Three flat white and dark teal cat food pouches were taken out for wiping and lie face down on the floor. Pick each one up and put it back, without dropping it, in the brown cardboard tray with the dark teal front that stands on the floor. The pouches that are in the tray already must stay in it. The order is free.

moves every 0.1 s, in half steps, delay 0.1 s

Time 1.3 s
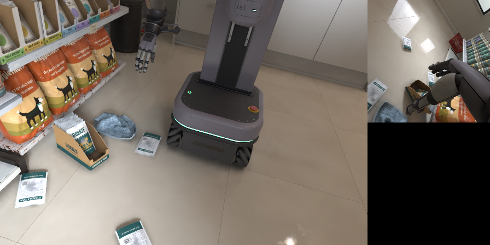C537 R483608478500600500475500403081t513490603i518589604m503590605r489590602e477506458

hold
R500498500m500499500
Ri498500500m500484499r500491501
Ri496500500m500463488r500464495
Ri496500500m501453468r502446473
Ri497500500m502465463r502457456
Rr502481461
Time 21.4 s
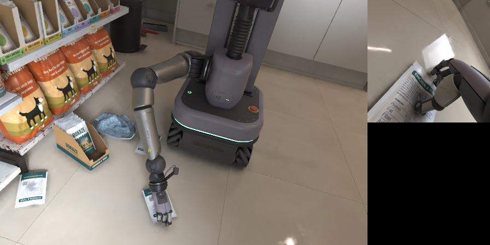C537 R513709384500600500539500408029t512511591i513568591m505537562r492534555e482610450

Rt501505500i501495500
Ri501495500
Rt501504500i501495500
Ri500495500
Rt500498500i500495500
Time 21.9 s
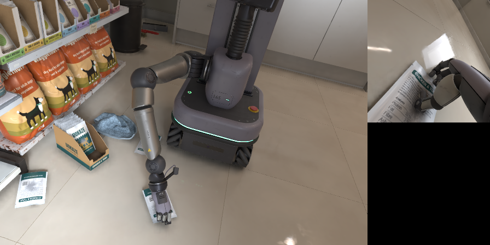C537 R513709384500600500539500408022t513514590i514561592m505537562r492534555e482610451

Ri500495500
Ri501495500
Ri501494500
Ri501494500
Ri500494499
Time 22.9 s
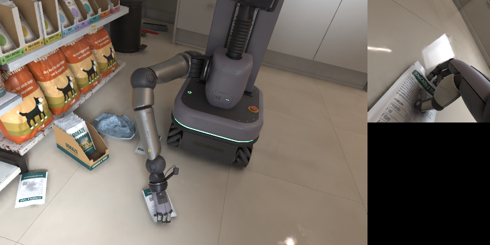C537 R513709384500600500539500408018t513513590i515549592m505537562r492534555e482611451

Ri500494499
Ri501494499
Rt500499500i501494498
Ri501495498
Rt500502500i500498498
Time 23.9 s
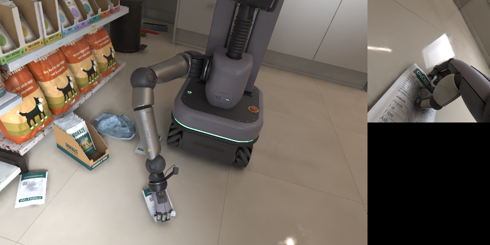C537 R513709384500600500539500408006t513519590i517537589m505537559r492534553e482611451

R503498500t501505499i501496498m500500497r500500498
R503498500t501504499r500500498
Rt501504499m500500497r500500498
R500496500r500500498
Rm500500498r500501498
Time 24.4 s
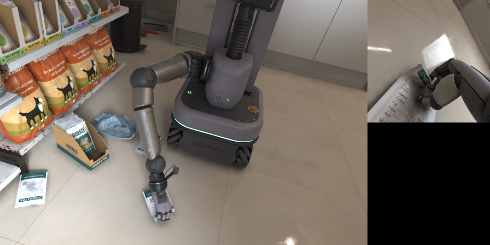C537 R513709384500600500539500408001t513523590i517536589m505537556r492534550e481610451

R500494500t502503499m500501498
Rr500501499
R500494500r500501499
R500494500t502502499
R500494500r500501499
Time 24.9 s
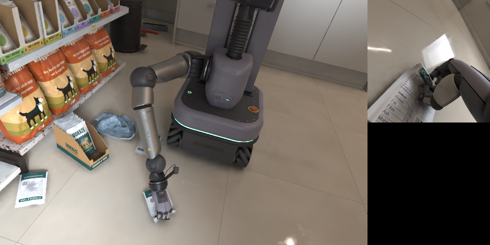C537 R513708384500600500539500408000t512525590i517538590m505538553r492535548e481610451

R500494500
R500494500
R500494500
R500494500i502493494
R500494500
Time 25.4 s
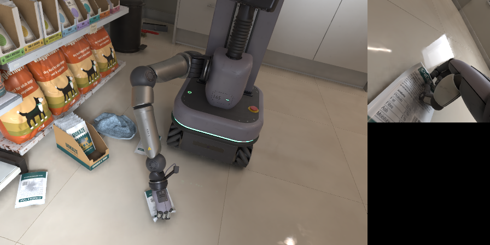C537 R513707384500600500539500408000t512527588i516539592m505538553r492536547e481609451

R500494500
hold
hold
hold
hold
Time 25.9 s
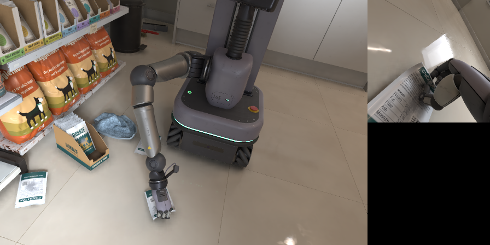C537 R513706384500600500539500408000t512526589i517538591m505538553r492536547e481608451

R500492500
R497486503i502494495
R496474507
R493462515t503499501
R491448523
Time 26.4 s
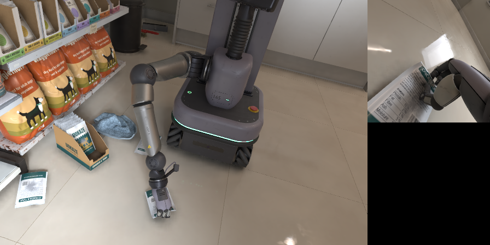C537 R513705385500600500539500408000t512527588i516539592m505538553r492536547e481607452

R486438532e487434528
R481432544e480430538
R476432556i501495496
R471438568501500498500
R470444572
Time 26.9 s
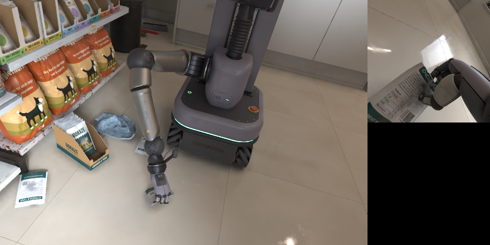C537 R510692391500600499539499408000t512526589i517538591m505538553r492536547e476595459

R470448572
R473450569
R474448562502502501500
R474442552502504501500
R473436540502510501500
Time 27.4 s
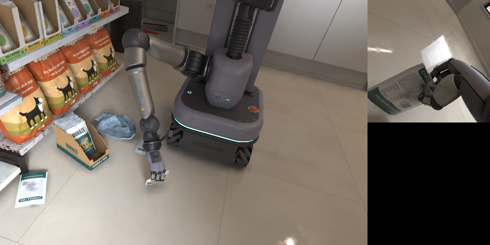C537 R504681406500600499539499408000t513525589i517538590m505538553r492536547e471584473

R471434531500518500500
R468440525501526498500
R462450523501534498500
R456462523502540501500e494482556
R451472524502544501500e481502563
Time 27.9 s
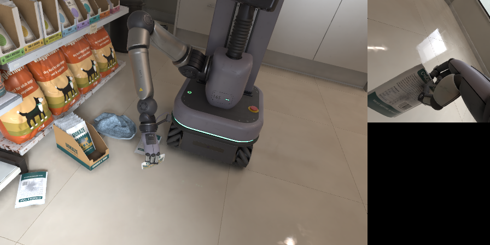C537 R497669413501600499526499404000t513525589i517538590m505538553r492536547e473572484

R450480525502546501500e475516563
R447486525500548500500e474520562
R450488525500548500500e477524554
R447490525500550500500
R447488525502550501500
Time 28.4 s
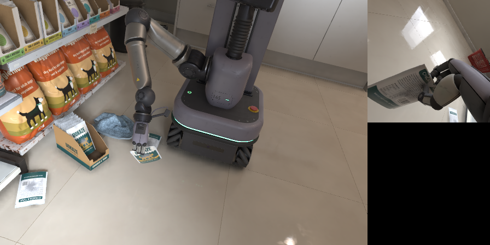C537 R486665418501600499494499400000t513525590i517537590m505538553r492536547e468575497

R447486525502548501500
R447482525502548501500
R448482527500548500500e513478519
R447480525500548500500e533450499
R447480525500548500500e550430482
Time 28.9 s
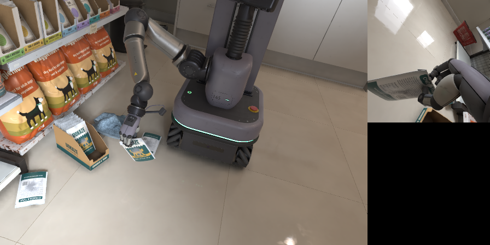C537 R475662423501600500459500409001t512524591i517536588m505538553r492536547e467576505

R447480525502550501500e555430473
R447480525502550501500e553440475
R447480525502550501500e545452478
R447480525500548500500e541460480
R447480525500548500500e546460474
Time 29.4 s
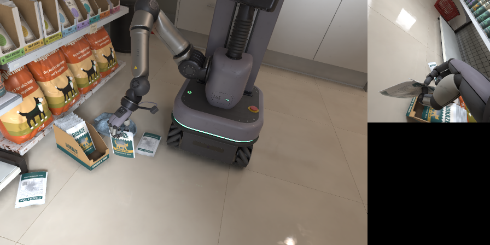C537 R464659429500600500430500428001t513524591i517536588m505538553r492536547e477563501

R447478525500548500500e557458461
R447478525502548501500e564458450
R447478525502548501500e569462441
R447480525502548501500e569470438
R447480525500550500500e563480438
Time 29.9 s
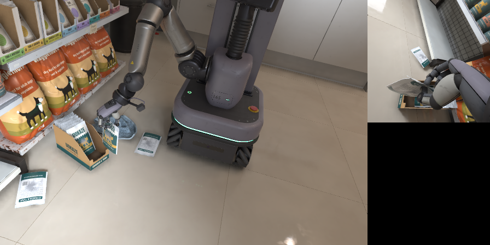C537 R453655434501600500410501456001t514523591i517536588m505538553r492536547e488555493

R448478524500550500500e546488450
R448478524499548502500e519498472
R448478524500548503500
R448480527502548501500
R454482524500544500500
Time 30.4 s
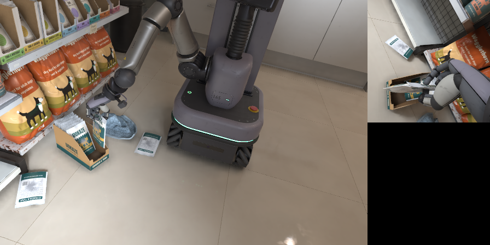C537 R442651439500600500400500490000t512525590i517537589m505538553r492536547e496553484

R461484522500538500500
R469488515500528500500
R477490512502522501500
hold
R495494503
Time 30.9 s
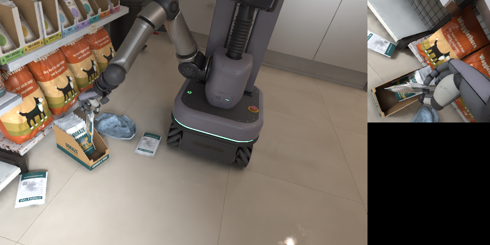C537 R433648443500600500402500517000t511525590i517537589m505538553r492536547e493555484

R499496502500502500500
hold
hold
hold
hold
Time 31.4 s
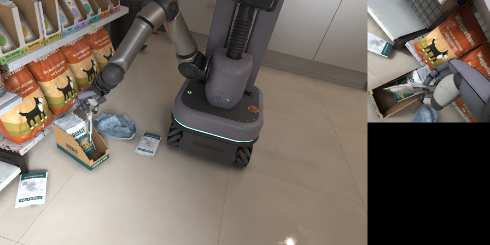C537 R433648444500600500402500519000t511525590i517537589m505538553r492536547e493555484

hold
hold
hold
hold
hold
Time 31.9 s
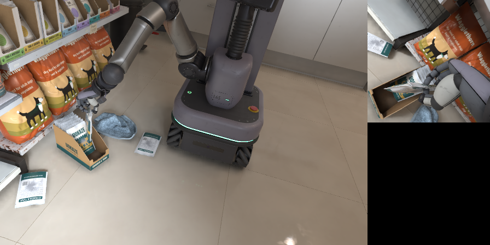C537 R433648444500600500402500519000t511525590i517537589m505538553r492536547e493555484

hold
hold
hold
hold
hold
hold
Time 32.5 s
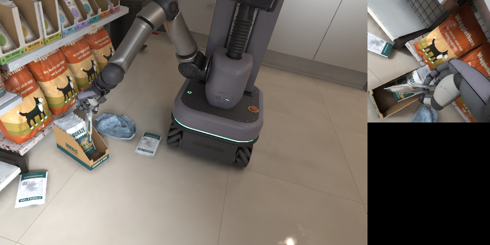C537 R433648444500600500402500519000t511525590i517537589m505538553r492536547e493555484

hold
hold
hold
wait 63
R500500500500506500500
R503504500500512500500
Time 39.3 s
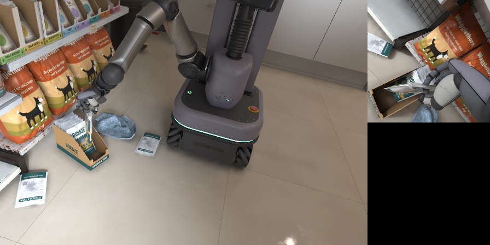C537 R433648444500600500402500519000t511525590i517537589m505538553r492536547e493555484

R503508500500520500500
R506512500500526500500e495512478
R506516500500534500500e493516471
R508520499500538500500e493518468
R507526501500538500500e493522465
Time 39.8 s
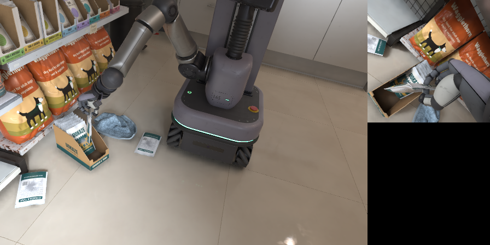C537 R434650444500600500407500536000t511525590i517536589m505538553r492536547e492556480

R507528501500534500500e493522465
R507532504500526500500e493520471
R506532505500518500500e494518474
R506534508500512500500e494516479
R508534509e496516480
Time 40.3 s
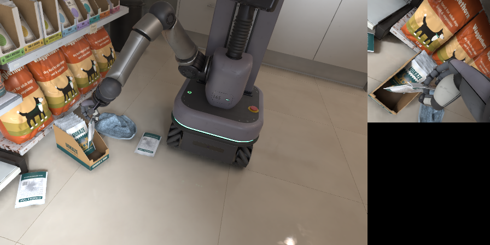C537 R435657444501600500416501554000t511525590i517536589m505538553r492536547e491560474

R508536509500510500500e496518480
R506536508499514502500e493520478
R503534505499522502500e488526477
R502532501500530500500
R498530499500538500500
